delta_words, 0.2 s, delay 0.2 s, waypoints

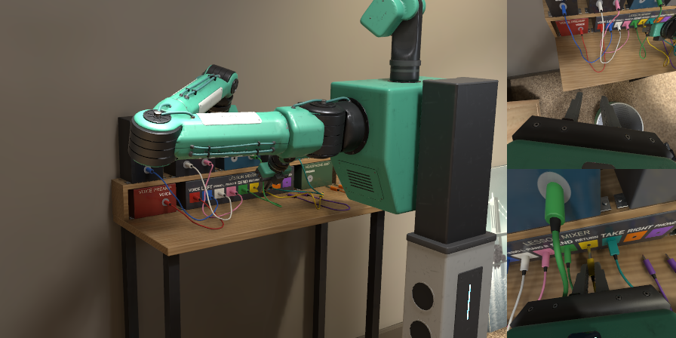R 36 581 2250, -35 77 53, 83 0 56, 12. L -108 345 1793, -12 89 45, 97 1 24, 34. Base. Camera 632, 0 22 97, 100 -1 0

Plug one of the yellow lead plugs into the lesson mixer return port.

R left 5 away 7 ccw 1 close 12 L right 1 up 1 tipaway 0 B500500500
